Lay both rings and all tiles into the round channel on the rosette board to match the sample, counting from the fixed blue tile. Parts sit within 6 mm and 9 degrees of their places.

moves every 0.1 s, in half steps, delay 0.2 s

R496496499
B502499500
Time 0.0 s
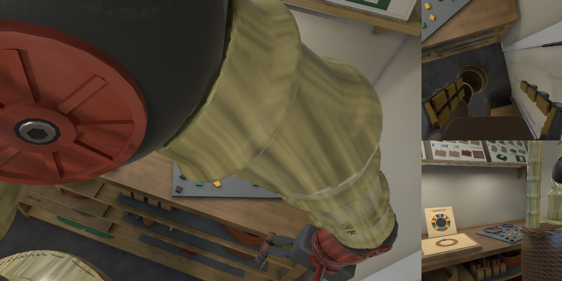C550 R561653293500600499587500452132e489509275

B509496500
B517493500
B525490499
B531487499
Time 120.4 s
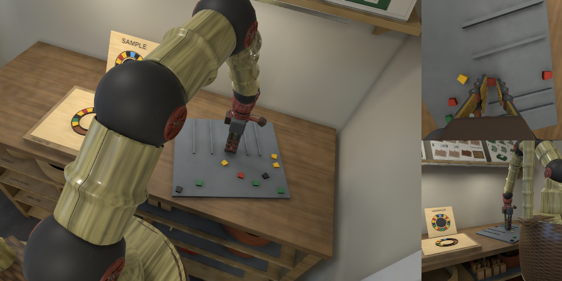C550 R545711425500600500518500598021e513558368

hold
R500486496
R495474496
R481460499500502500500
R461452500500506500500
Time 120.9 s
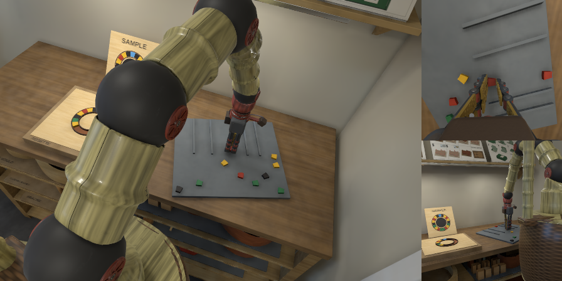C550 R544710425500600500518500598021e513557368

R428456502497510501500
R398468503497512503500
R378484504497514503500
R370492508499514504500
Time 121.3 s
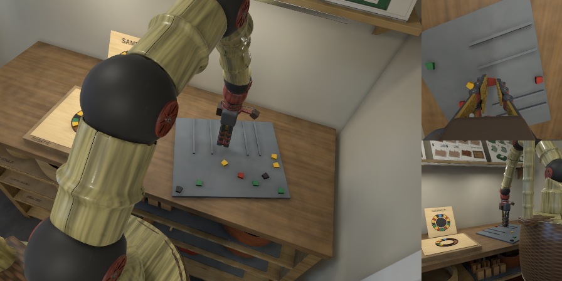C550 R530701425500600499525501597021e504548367

R367496506499516504500
R367498506499516504500
R367498504497516503500
R367496504496516505500
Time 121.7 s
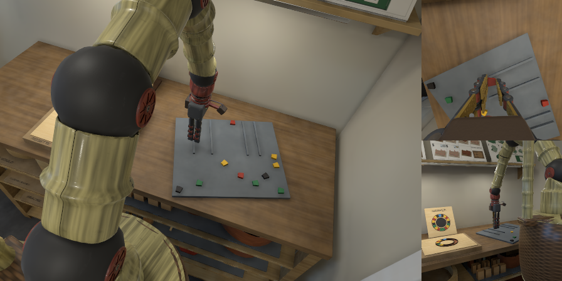C550 R502700427499600498536502593021e488545369

R367496504498516506500
R366498504499516504500
R366498504499516504500
R365498506499516504500
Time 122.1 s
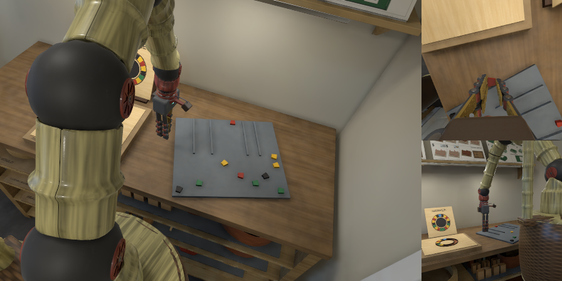C550 R474700429498600497546504589021e472544371

R367498506496516505500
R367498504496516505500
R367496506499514504500
R367496506499514504500
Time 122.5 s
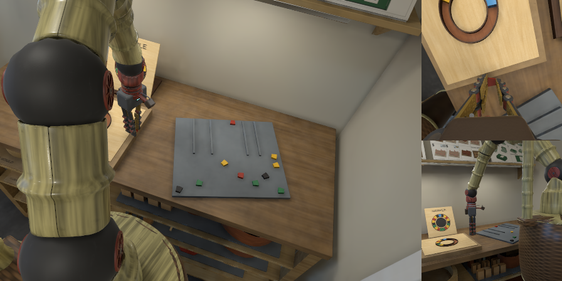C550 R446701430496600495556507582021e456545372

R367496506499516504500
R371498506497516503500
R385500505497514503500
R400502504499512504500
